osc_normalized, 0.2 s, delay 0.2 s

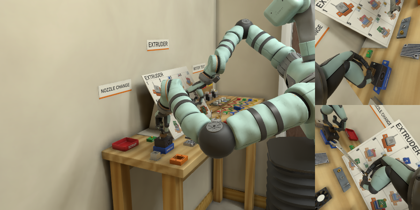R 502 -137 123, -1 0 -100, 99 10 -1, 0, tips 15 29 91, 15 49 92, 5 29 64. L 580 80 65, 0 2 -100, -70 71 1, 0, tips 15 -31 90, 17 -48 92, 6 -37 55. Base. Camera 295 1051 404, 29 -93 -22, -96 -29 -4

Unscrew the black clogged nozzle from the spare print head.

[-0.001, -0.002, 0.000, 0.000, 0.000, 0.000, 1.00, 0.000, 0.000, 0.000, 0.000, 0.000, 0.000, 0.000, 0.000, 0.000, 0.000, 0.000, 0.000, -0.001, -0.002, 0.626, 1.00, 0.002, -0.001, 0.006, 0.000, 0.000, 0.000, 0.000, -0.003, -0.006, 0.000, 0.000, 0.000]
